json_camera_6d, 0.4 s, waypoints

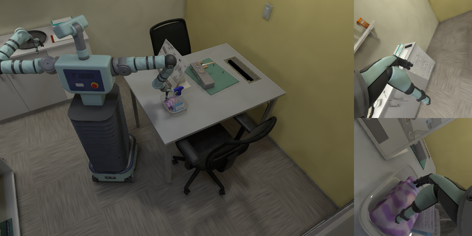R -44 -166 1965, 14 79 60, 88 -38 30, 81, tips 13 -11 103, 18 92 103, 4 90 105. L -1041 -523 1825, -3 65 76, -1 76 -65, 81, tips 13 10 103, 18 -89 104, 3 -89 105. Base. Camera 1440, 2 -66 -75
{"right": {"position": [-0.044, -0.166, 1.965], "rotation": [-0.461, -0.481, 0.745, 0.876, -0.378, 0.299], "gripper": 0.081, "thumb": [0.013, -0.011, 0.103], "index": [0.018, 0.092, 0.103], "middle": [0.004, 0.090, 0.105]}, "left": {"position": [-1.041, -0.523, 1.825], "rotation": [1.000, 0.025, 0.013, -0.011, 0.756, -0.654], "gripper": 0.081, "thumb": [0.013, 0.010, 0.103], "index": [0.018, -0.089, 0.104], "middle": [0.003, -0.089, 0.105]}, "base": [0.000, 0.000, 0.000]}

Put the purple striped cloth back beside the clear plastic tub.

{"right": {"position": [-0.047, -0.231, 1.926], "rotation": [-0.462, -0.480, 0.746, 0.876, -0.378, 0.299], "gripper": 0.081, "thumb": [0.013, -0.012, 0.103], "index": [0.018, 0.090, 0.104], "middle": [0.004, 0.090, 0.105]}, "left": {"position": [-1.042, -0.523, 1.826], "rotation": [1.000, 0.024, 0.012, -0.011, 0.756, -0.654], "gripper": 0.081, "thumb": [0.013, 0.010, 0.103], "index": [0.018, -0.089, 0.104], "middle": [0.003, -0.089, 0.105]}, "base": [0.000, 0.000, 0.000]}
